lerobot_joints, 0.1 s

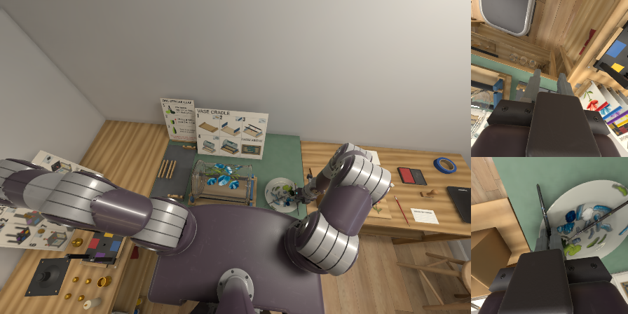R joints 29 70 46 67 -99 -5 -110, 323 -310 30, -1 10 -99, -1 99 10, 9. L joints 83 55 26 120 -3 -20 110, 93 418 163, 1 0 -100, -17 98 -1, 36. Torso joints 945. Base. Head 6 60. Camera 7 8 1004, 49 5 -87, 10 -100 0
{"right_j1.pos": 28.7, "right_j2.pos": 69.7, "right_j3.pos": 45.7, "right_j4.pos": 67.0, "right_j5.pos": -99.0, "right_j6.pos": -4.9, "right_j7.pos": -110.1, "right_grip.pos": 9, "left_j1.pos": 82.7, "left_j2.pos": 54.7, "left_j3.pos": 25.7, "left_j4.pos": 119.6, "left_j5.pos": -2.6, "left_j6.pos": -20.0, "left_j7.pos": 109.8, "left_grip.pos": 38, "t1.pos": 945.5, "forward.pos": 0.0, "left.pos": 0.0, "turn_left.pos": 0.0, "pan.pos": 5.7, "tilt.pos": 60.2}

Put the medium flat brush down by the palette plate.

{"right_j1.pos": 28.8, "right_j2.pos": 70.3, "right_j3.pos": 45.0, "right_j4.pos": 67.1, "right_j5.pos": -99.2, "right_j6.pos": -4.9, "right_j7.pos": -110.0, "right_grip.pos": 0, "left_j1.pos": 82.7, "left_j2.pos": 54.7, "left_j3.pos": 25.8, "left_j4.pos": 119.7, "left_j5.pos": -2.6, "left_j6.pos": -20.0, "left_j7.pos": 109.8, "left_grip.pos": 38, "t1.pos": 945.4, "forward.pos": 0.0, "left.pos": 0.0, "turn_left.pos": 0.0, "pan.pos": 5.7, "tilt.pos": 60.1}
